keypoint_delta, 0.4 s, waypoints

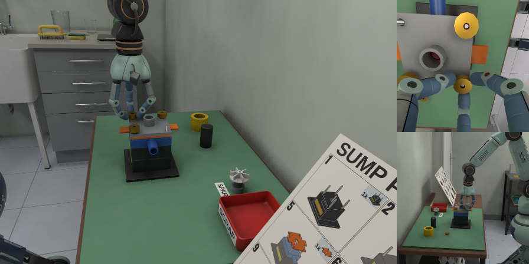R -151 290 673, -1 100 0, -98 -1 21, 23, tips 0 -19 146, 17 10 146, -16 12 147. Base. Camera 435, 3 45 90, 100 -6 0

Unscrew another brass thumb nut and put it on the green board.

R500497500484500469516500531t500498500i502500500m499500500 B500500500
